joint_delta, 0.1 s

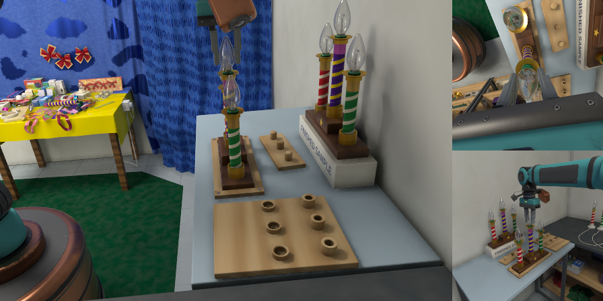R joints 9 15 74 0 90 85, 801 -125 267, 1 0 -100, 100 -7 1, 35. Camera 739 -896 430, 5 89 -45, 99 -9 -6

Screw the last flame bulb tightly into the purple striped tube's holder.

R499503496497507835498
